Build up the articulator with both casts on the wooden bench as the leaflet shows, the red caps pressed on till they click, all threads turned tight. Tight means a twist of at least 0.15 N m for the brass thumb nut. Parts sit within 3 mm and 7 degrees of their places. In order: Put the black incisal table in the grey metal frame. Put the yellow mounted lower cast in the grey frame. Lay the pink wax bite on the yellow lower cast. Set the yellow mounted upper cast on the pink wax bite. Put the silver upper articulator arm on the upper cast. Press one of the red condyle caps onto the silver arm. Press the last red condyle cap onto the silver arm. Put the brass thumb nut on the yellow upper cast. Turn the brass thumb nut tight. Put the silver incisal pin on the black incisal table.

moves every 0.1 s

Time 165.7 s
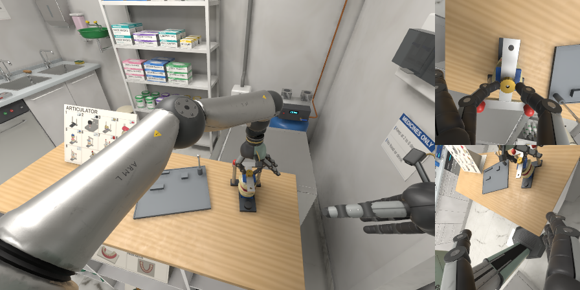C539 R565585298443575535582552522126t500425645i523574647m500574647r477574647e644565220 L532635377500600500400500503025t500523645i523397629m500480647r477398629e481547323

Lt500493498i500502502m500511496r500502502
Lt500485494i500506505m500523490r500506505
Lt500479491i500506505m500531485
L498500498i500506505r500506505
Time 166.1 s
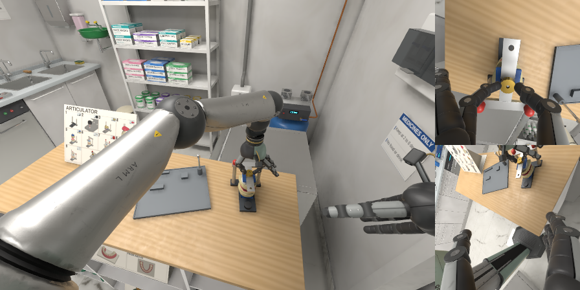C539 R565585298443575535582552522126t500425645i523574647m500574647r477574647e644565220 L532635377500600500400500503021t500521644i523403634m500482646r477403633e481547323

Lt500479491i500506505r500506505
L498500498i500506505r500507505
Li500506505r500507505
Lt500480492r500507504
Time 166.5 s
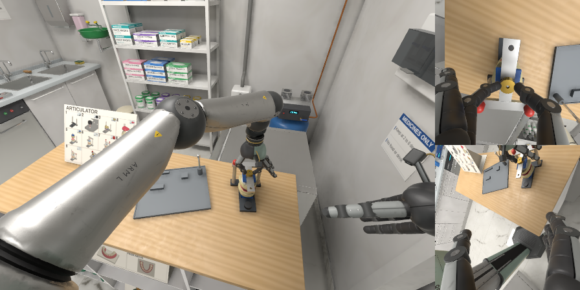C539 R565585298443575535582552522126t500425645i523574647m500574647r477574647e644565221 L532635377500600500400500503021t500521644i523408638m500482646r477409639e482547324

Lr500507504
Lt500479492m500531485
L499501498t500478491m500532484r500506503
hold
